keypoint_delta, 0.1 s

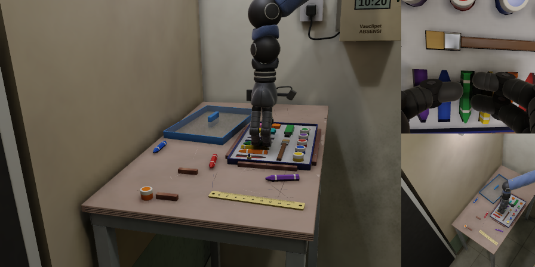R 158 421 1116, -3 100 -9, -30 -9 -95, 10, tips 0 -18 159, 15 14 160, -15 14 160. Base. Camera 437, -2 32 95, 100 5 0

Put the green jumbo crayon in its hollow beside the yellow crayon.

R500500500502500505499499495t500497500i500503500m500503500 B500500500
